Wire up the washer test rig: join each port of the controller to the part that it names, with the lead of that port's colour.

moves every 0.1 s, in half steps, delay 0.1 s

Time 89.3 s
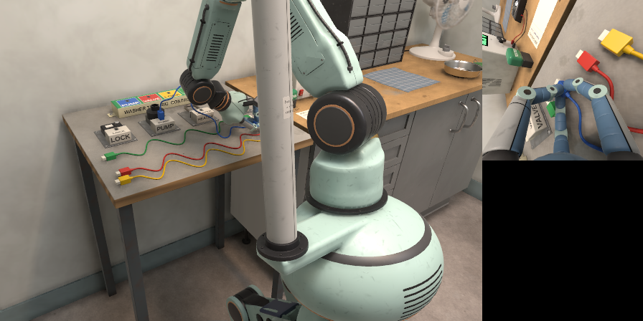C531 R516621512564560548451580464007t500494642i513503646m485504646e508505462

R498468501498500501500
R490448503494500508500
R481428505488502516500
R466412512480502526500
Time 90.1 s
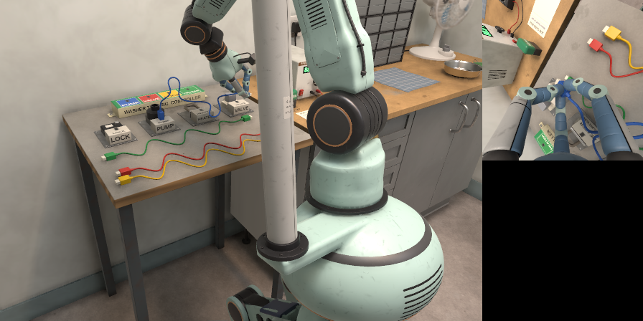C531 R504597515545583533432556452007t500494643i513503646m485504646e527490449

R393474532471502543500
R395486531474500540500
R393492532473500539500
R392498530473502539500i478496488m522495489
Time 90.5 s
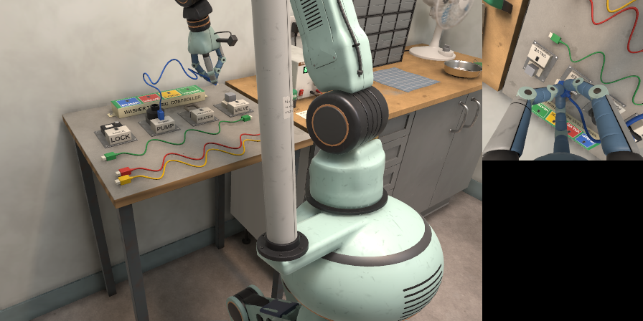C531 R481590521516598514419521445007t500494643i513503646m485504646e524493454

R390504531473502539500
R392506530475502538500t500504498
R393508532475502538500
R392512530475502538500m522495488
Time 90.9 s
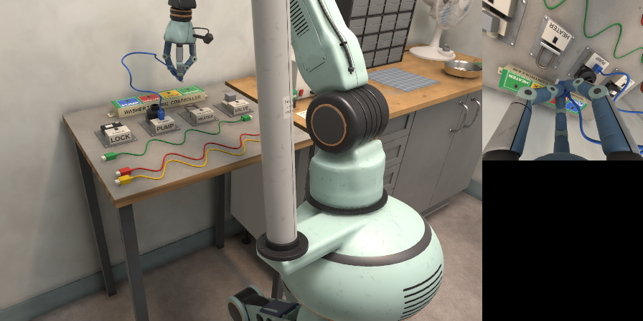C531 R456590527489599495418488445007t500494643i513503646m485505646e517503466

R392518530473502539500
R396524529473502537500
R400534528475502536500
R419552523479502531500m522496488
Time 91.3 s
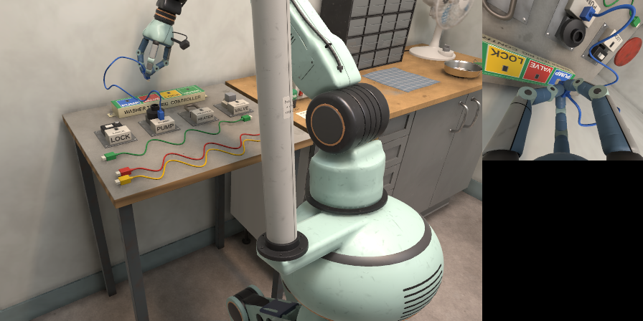C531 R432592533462590477425456451007t500494643i513503646m485505646e508520480

R444564514484502523500
R471560506489502513500
R490548503i478496488
R498528501
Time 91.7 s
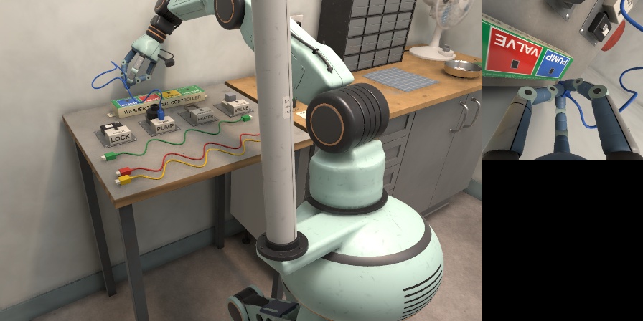C531 R419602536448579467434438457007t500494643i513503646m485505646e502537488

R499516498501500502500t500503498
R499508498
hold
hold
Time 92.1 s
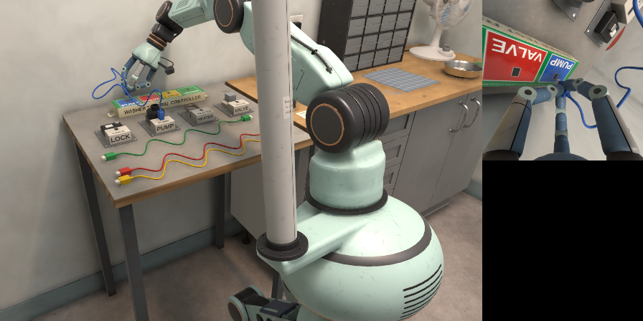C531 R418606536447578467435437458007t500494642i513503646m485505646e502539488

hold
hold
hold
hold
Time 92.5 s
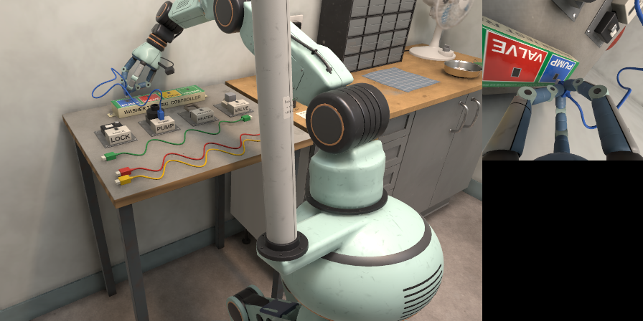C531 R418606536447578467434437458007t500494642i513503646m485505646e502538488

R499502498497502497500m523496488
R499506498494502493500t500502499
R498510499495500495500
R498514499495500497500
R499512498
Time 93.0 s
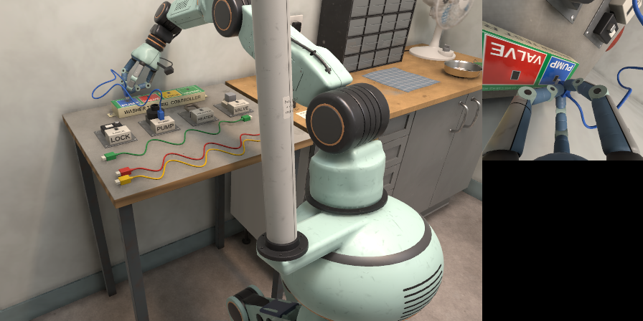C531 R418607536449579465432438460007t500494643i513503646m485505646e501541489

R502512499
R500510500i477497487
R500510500
R500510500
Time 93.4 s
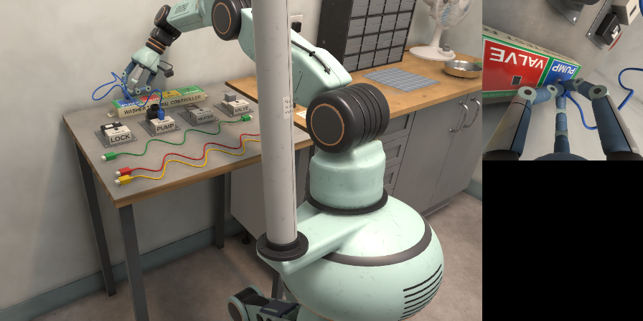C531 R418609536449578465432438461007t500494642i513503646m485505646e501543490

R500512500
R499512498
R498512499
Rt500501500
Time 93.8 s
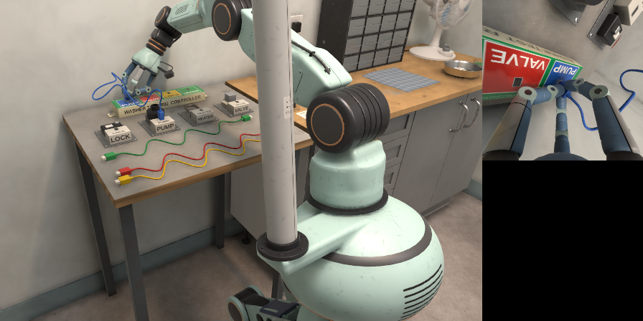C531 R418610536449578465432438461007t500495642i513505646m485506646e501543490

hold
hold
R499514498t500504497i472492482m528491482
R499518498t500505497i471491481m529491481
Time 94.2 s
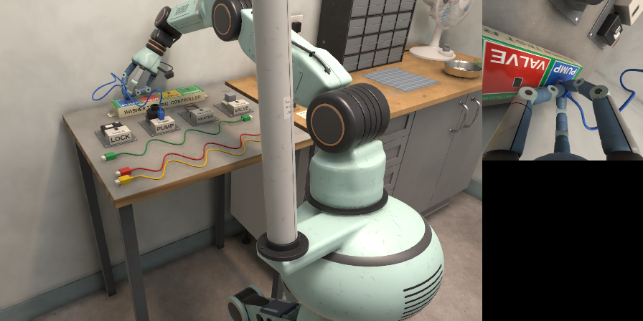C531 R418610536449578465432438461007t500495642i513505646m485506646e501543490

R498520499m528491482
R498522499t500503498i472492482
R498520499
R498522499t500503499i471492482
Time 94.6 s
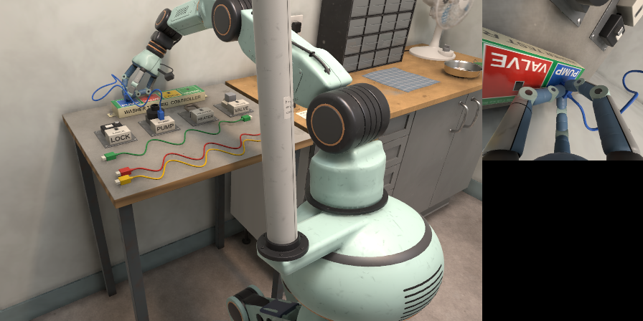C531 R418612536449578465432438461006t500496641i513505645m486506645e501544490

Rt500507496i475488484m525487485
hold
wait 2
R498514499t500503498i486494493m513493493
R498510499t500499500i499500500m501500500
